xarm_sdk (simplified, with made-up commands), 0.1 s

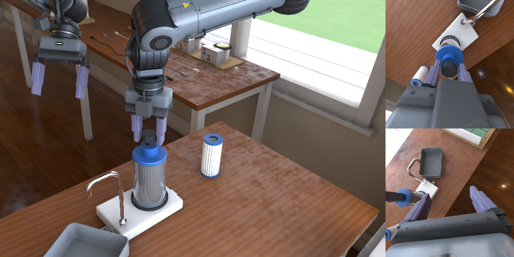R 336 -256 1099, 58 -2 -82, -4 -100 0, 94. L 383 -33 1024, 0 0 -100, -15 -99 0, 45. Base. Camera 1053 73 1470, -85 -1 -53, -5 100 6
right.set_servo_cartesian([335.9, -255.8, 1099.1, -179.8, -35.1, -2.2])
right.set_gripper_position(850)
left.set_servo_cartesian([383.1, -33.4, 1023.8, -179.9, -0.1, -8.6])
left.set_gripper_position(408)
base.move(0.0, 0.0, 0.0)

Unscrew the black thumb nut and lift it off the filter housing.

right.set_servo_cartesian([336.0, -256.0, 1099.4, -179.8, -35.2, -2.2])
left.set_servo_cartesian([383.3, -33.2, 1025.8, -179.8, 0.1, -33.0])
